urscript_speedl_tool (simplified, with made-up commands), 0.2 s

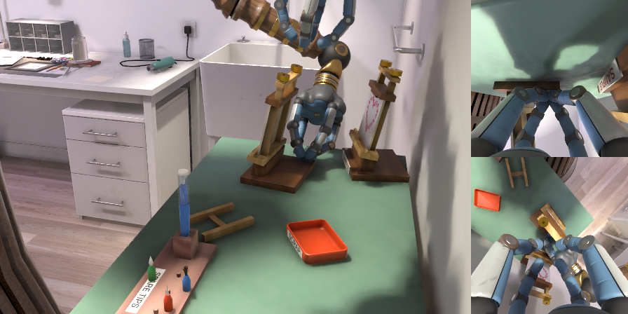R 146 152 974, -16 98 7, 29 -2 96, 41, tips 0 -31 178, 30 0 178, 0 30 178, -30 0 178. L 167 429 1031, -30 67 -68, 84 52 14, 3, tips 0 9 175, 10 -3 175, -2 -14 178, -14 -1 177. Camera 1283, 0 39 92, 100 -1 0

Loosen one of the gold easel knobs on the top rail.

right: speedl(in_tool([0.031, 0.099, 0.110, 0.00, 0.00, 0.00]), a=5)
right: rq_move(201)
right: set_thumb([0.000, -0.002, 0.003])
right: set_index([0.000, 0.000, 0.000])
right: set_middle([0.001, 0.003, 0.000])
right: set_ring([-0.003, 0.000, 0.001])
left: speedl(in_tool([0.000, 0.000, 0.000, 0.00, 0.00, 0.00]), a=5)
left: rq_move(247)
left: set_thumb([0.000, 0.000, 0.000])
left: set_index([0.005, 0.000, 0.001])
left: set_middle([0.000, 0.000, 0.000])
left: set_ring([-0.005, 0.000, 0.003])
